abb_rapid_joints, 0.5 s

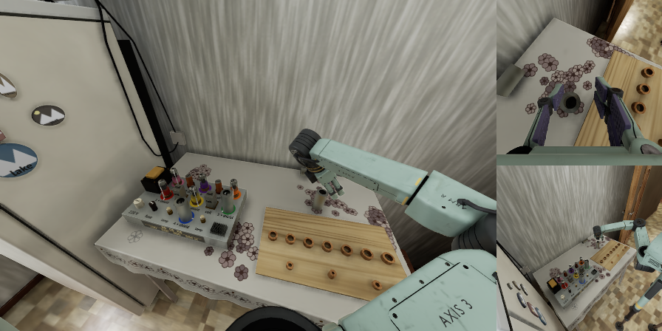R joints 56 106 -88 114 -107 102 112, 746 -109 127, 31 -52 -80, -84 -55 3, 53. Torso joints 573. Base. Head 20 38. Camera 237 29 565, 74 27 -62, 34 -94 0
MoveAbsJ [56.1,106.5,-88.0,113.8,-107.4,101.6,111.5], vmax, fine, tool0;
g_MoveTo 53.1;
Set_torso [573.1];
Set_base [0.0,0.0,0.0];
Set_head [20.1,38.0];

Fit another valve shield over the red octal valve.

MoveAbsJ [56.6,104.9,-85.9,102.9,-91.9,99.0,110.8], vmax, fine, tool0;
Set_base [-0.1,0.1,0.0];
